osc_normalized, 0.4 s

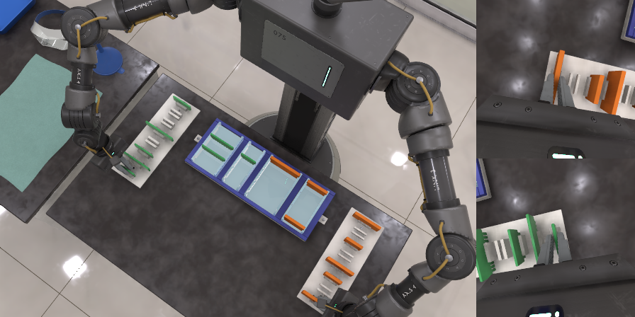R 537 -335 37, 0 43 -90, 100 0 0, 10. L 536 391 34, 0 -44 -90, -100 0 0, 9. Base. Camera 712 204 1454, -27 -18 -95, -57 82 1

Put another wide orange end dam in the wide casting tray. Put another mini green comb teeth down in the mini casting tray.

[0.006, 0.001, 0.048, 0.000, 0.000, 0.000, 1.00, 0.001, 0.001, 0.050, 0.000, 0.000, 0.000, 1.00, 0.000, 0.000, 0.000]
